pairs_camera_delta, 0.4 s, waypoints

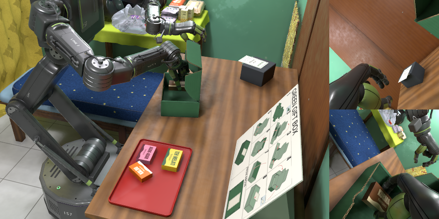R 63 -106 1477, 29 80 53, 5 -56 82, 45, tips 16 16 124, 24 76 125, 7 76 125, -10 42 56, -22 41 51. L 161 -309 1622, 71 53 48, -71 47 53, 24, tips 15 -27 124, 24 -66 125, 6 -67 125, -10 -41 66, -21 -39 60. Base. Camera 1615, 2 -82 -57

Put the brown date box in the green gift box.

R: position x=+3 y=+35 z=+23 rotation rx=+0.1 ry=+0.1 rz=-0.1 grip=-15 thumb thumb_x=+1 thumb_y=+13 thumb_z=-2 index index_x=-1 index_y=-7 index_z=-1 middle middle_x=+0 middle_y=-7 middle_z=-1 ring ring_x=+0 ring_y=-1 ring_z=+0 little little_x=+1 little_y=-1 little_z=+1 | L: position x=+0 y=+0 z=+0 rotation rx=+0.1 ry=+0.0 rz=+0.0 grip=+1 thumb thumb_x=+0 thumb_y=+0 thumb_z=+0 index index_x=+0 index_y=+1 index_z=+1 middle middle_x=+0 middle_y=+0 middle_z=+1 little little_x=+1 little_y=+0 little_z=+0 | base forward=+0 left=+0 turn_left=+0.0
